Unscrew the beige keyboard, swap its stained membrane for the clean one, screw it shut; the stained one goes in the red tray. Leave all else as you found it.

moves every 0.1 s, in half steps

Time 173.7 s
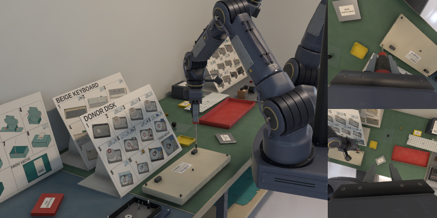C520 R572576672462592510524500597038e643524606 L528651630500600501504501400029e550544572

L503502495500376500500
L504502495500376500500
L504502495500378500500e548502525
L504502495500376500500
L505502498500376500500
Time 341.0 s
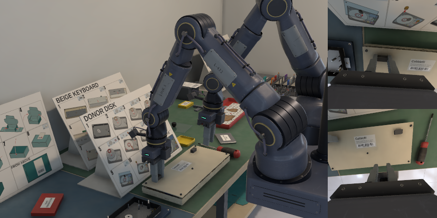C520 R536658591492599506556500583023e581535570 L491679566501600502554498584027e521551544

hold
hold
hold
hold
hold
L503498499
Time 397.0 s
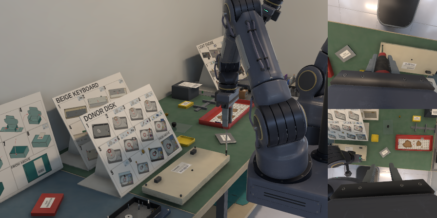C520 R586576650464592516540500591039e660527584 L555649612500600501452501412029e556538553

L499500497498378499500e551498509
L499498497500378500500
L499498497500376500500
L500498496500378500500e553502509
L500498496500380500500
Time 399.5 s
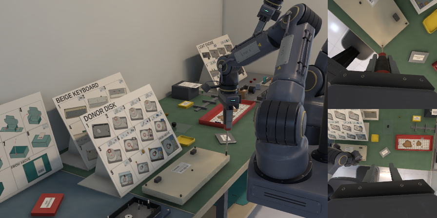C520 R586577650464592516540500591039e660527584 L556651611500600500497500600029e599550562

L499502497500622500500
L499502497500622500500e451472490
L499502497501624498500
L499502497501622498500e449478491
L499502497500624500500
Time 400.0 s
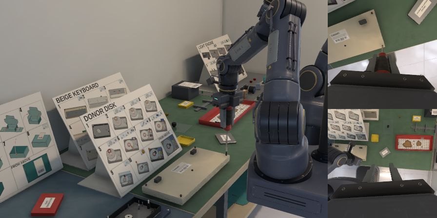C520 R586577650464592516540500591039e660527584 L555651611500600500588500547029e586543559

L499502497502626501500
L499502497500624500500
L498502499500622500500e446490492
L500502500500622500500
L501502498500624500500
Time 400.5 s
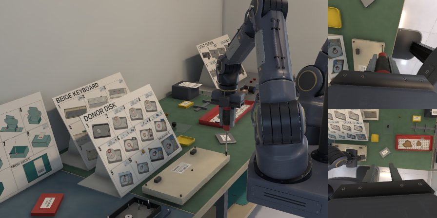C520 R586577650464592516540500591039e660527584 L555651612500600500580500441029e572539556

L499502497501624498500e446496492
L499502497501622498500
L501502498502622501500
L501502498502624501500
L499502497501622498500e448506493
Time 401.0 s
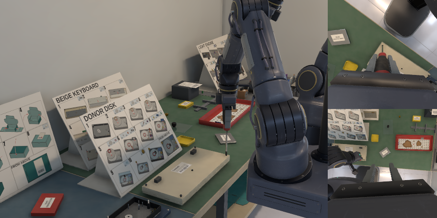C520 R586577650464592516540500591039e660527584 L556651612500600500481500402029e559539554

L499502497501624498500
L501502498502618501500
L501502498502572501500
L499502497500528500500
hold
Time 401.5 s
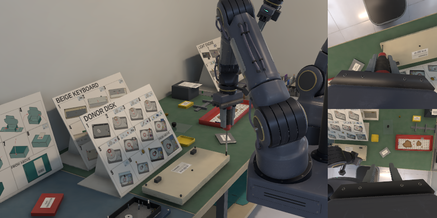C520 R586577650464592516540500591039e660527584 L556651612500600500418500443029e550540553

hold
L499496497
L499490497500492500500
L501490498501450498500
L501494498500406500500e539490501
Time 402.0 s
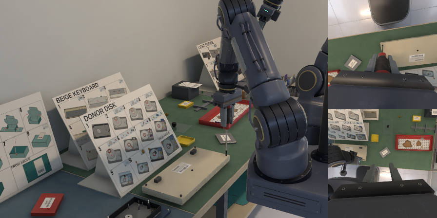C520 R586577650464592516540500591039e660527584 L555650612501600500434501425029e551540553

L502498496500384500500
L501498498500378500500
L499498497500380500500e551494509
L499498497500380500500
L500498496500378500500
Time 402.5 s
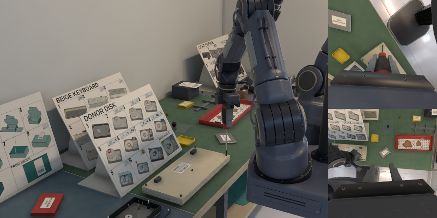C520 R586577651464592516540500591039e660527584 L555650612500600501538500407029e564538554

L500498496500376500500e556502508
L500498496500376500500
L502498496500378500500
L502500496500378500500e553512509
L499500497501380498500
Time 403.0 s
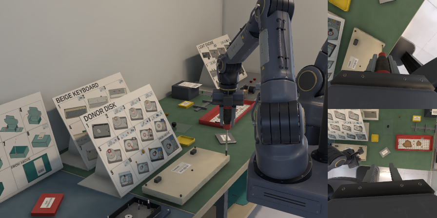C520 R586577651464592516540500591039e660527584 L556650612500600501600500495029e578539557

L499498497501380498500e552516511
L502498496498380499500
L504498497498380499500
L501498498500378500500e550524510
L499498497500378500500
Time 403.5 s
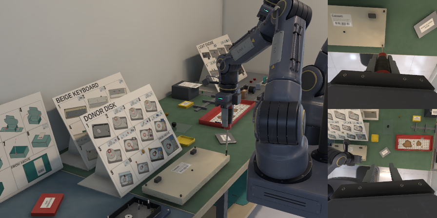C520 R586577650464592516540500591039e660527584 L556650611500600500558500582029e592545559

L501500498500378500500
L501500498500376500500e548532511
L501498498500378500500
L501498498501378498500e544536510
L501500498501390498500
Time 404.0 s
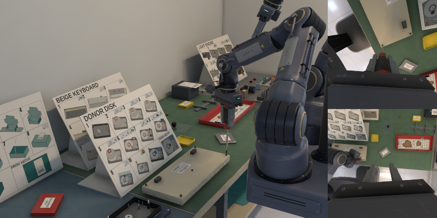C520 R586577650464592516540500591039e660527584 L556650612501600501443500582029e603553562

L499506497500428500500
L499508497500482500500
L500506496500544500500
L501504498502596501500e474474494
L499502497502618501500
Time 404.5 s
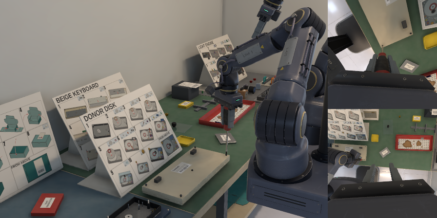C520 R586576650464592516540500591039e660527584 L556651611500600500465500594029e603553563

L499502497500624500500
L499502497500622500500e454470490
L499502497500622500500
L499502497500624500500e451474490
L499502497501620498500
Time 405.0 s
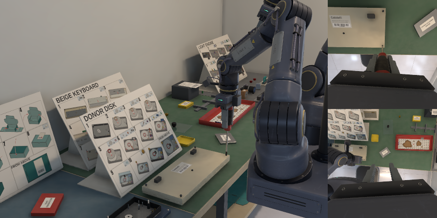C520 R586576650464592516540500591039e660527584 L556651611500600500569500573029e592545560

L499502497501622498500e449478491
L499502497500624500500
L501502498500622500500
L499502497500622500500
L499502497501622498500e444490492
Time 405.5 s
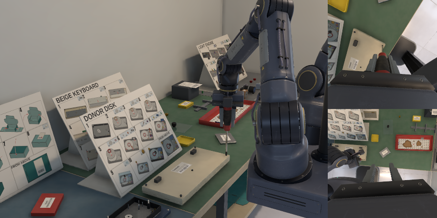C520 R586577650464592516540500591039e660527584 L555651611500600500596500471029e578540557

L499502497501624498500
L501502498500624500500
L501502498500622500500
L501502498500624500500e448498493
L499502497501622498500
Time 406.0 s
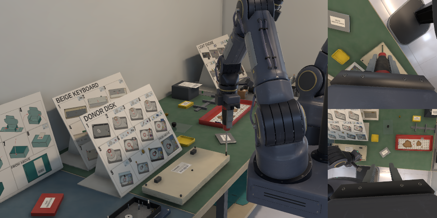C520 R586577650464592516540500591039e660527584 L555651612500600500525500403029e564539555

L499502497501622498500
L501502498501624498500e448506493
L502502496502620501500
L502502496502612501500
L499502497501572498500
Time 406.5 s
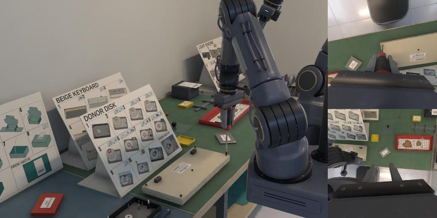C520 R586577650464592516540500591039e660527584 L556651612500600501421500439029e551540553

hold
L501502498
L501502498502500501500
hold
hold
L501496498
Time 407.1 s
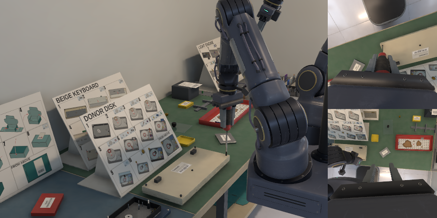C520 R586577650464592516540500591039e660527584 L556651612500600500417500444029e549540553

L501490498500490500500
L501490498500448500500
L499494497500404500500e541490502
L500498496500384500500
L500498496500378500500
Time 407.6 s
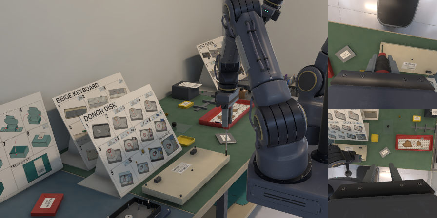C520 R586577650464592516540500591039e660527584 L555650612500600500462500408029e556539553

L500498496500378500500e551494509
L499498497500380500500
L501498498500380500500
L501500498500380500500e553504509
L500500496501380498500
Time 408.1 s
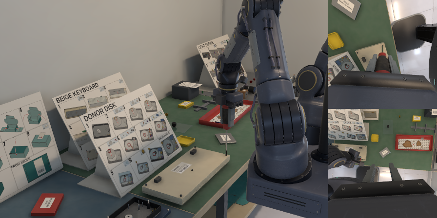C520 R586577651464592516540500591039e660527584 L555650612500600500567500426029e569538555

L500498496501378498500e554508508
L500498496500378500500
L502498496498378499500
L501498498500378500500
L501498498500378500500e556518513
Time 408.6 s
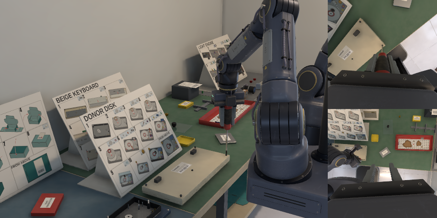C520 R586577651464592516540500591039e660527584 L555650612500600501596500528029e583541558

L502498496500380500500
L502498496501380498500
L502500496501376498500e550528510
L501500498500376500500
L501498498500378500500
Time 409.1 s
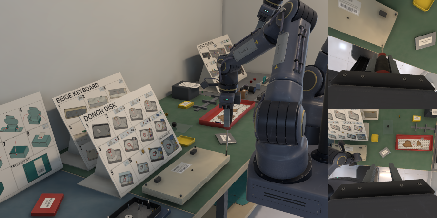C520 R586577650464592516540500591039e660527584 L556650611500600501517499599029e597548561

L501498498501378498500e543534511
L499498497501380498500
L501500498500388500500
L500504500500428500500
L499510497500482500500
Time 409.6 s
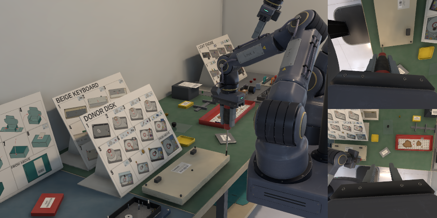C520 R586577650464592516540500591039e660527584 L556650612500600501430499571029e606555563

L499508497500546500500e488494501
L499504497500594500500e474478494
L499502497500618500500
L499502497500624500500e456466490
L499502497500622500500
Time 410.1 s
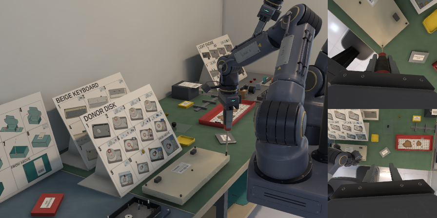C520 R586577650464592516540500591039e660527584 L556651611500600500497500600029e599550562

L499502497500622500500e453472491
L499502497501622498500
L499502497501622498500e450476490
L499502497500624500500
L499502497502622501500
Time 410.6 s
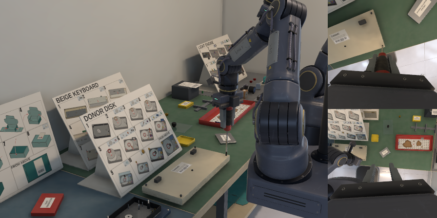C520 R586577650464592516540500591039e660527584 L556651611500600500589500546029e586543559

L499502497501622498500e444482492
L498502499501622498500
L500502500500624500500
L501502498502624501500
L499502497503622499500e447492491
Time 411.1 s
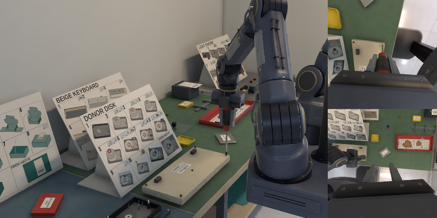C520 R586577650464592516540500591039e660527584 L555651612500600500580500439029e572539556

L499502497501620498500
L501502498500624500500
L501502498502624501500
L501502498501624498500e448504493
L499502497501622498500
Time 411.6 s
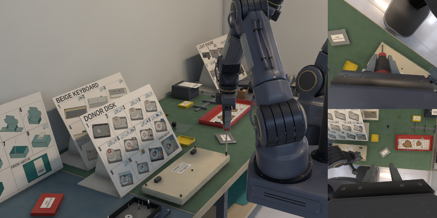C520 R586577650464592516540500591039e660527584 L555651612500600500492500400029e559539554

L501502498502622501500
L502502496502612501500
L501502498501574498500
L499502497501528498500
hold
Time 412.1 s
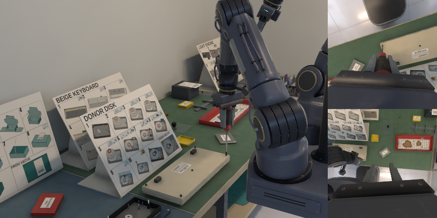C520 R586577650464592516540500591039e660527584 L555651612500600500418500443029e549541553

hold
L501496498
L501490498500490500500
L499490497500450500500e525490498
L500496496500406500500e543488503
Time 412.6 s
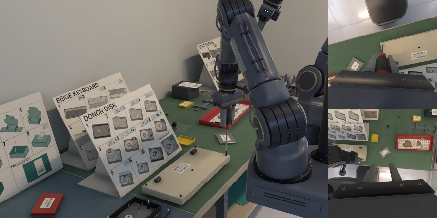C520 R586577651464592516540500591039e660527584 L555650612500600500427500432029e551540553

L502498496500382500500
L501498498500378500500
L499498497500380500500e550494506
L500498496500378500500
L500498496500378500500
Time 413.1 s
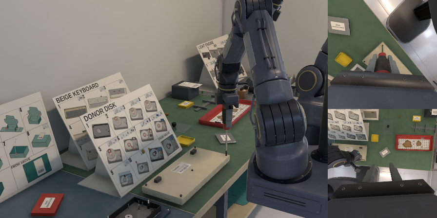C520 R586577651464592516540500591039e660527584 L555650612500600500528500404029e564538554

L499498497500378500500e553502509
L500498496500378500500
L502498496500378500500
L502500496501378498500e553512509
L499500497501378498500
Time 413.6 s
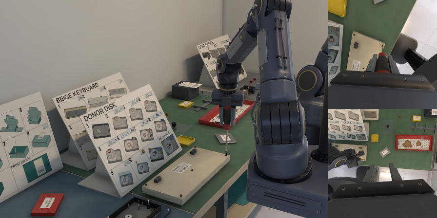C520 R586577650464592516540500591039e660527584 L555650611500600501598500483029e578539557

L499498497500376500500
L502498496500380500500
L502498496500378500500e557522511
L502498496501380498500
L501498498501380498500
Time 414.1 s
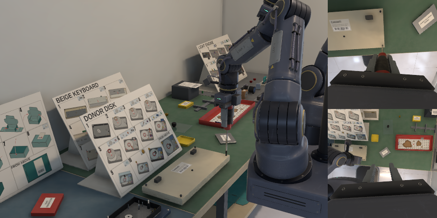C520 R586577650464592516540500591039e660527584 L556650611500600501557499582029e592544559

L501500498498380499500e547532513
L501498498498376499500
L501498498500376500500e548536511
L501498498500378500500
L501500498500388500500
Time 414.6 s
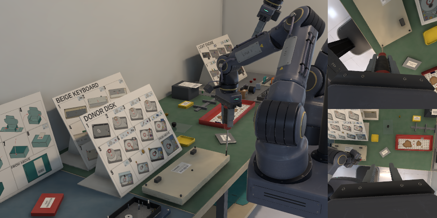C520 R586577650464592516540500591039e660527584 L556650611500600500462500593029e603553562

L500506500500428500500
L499512497500472500500
L499510497
hold
hold
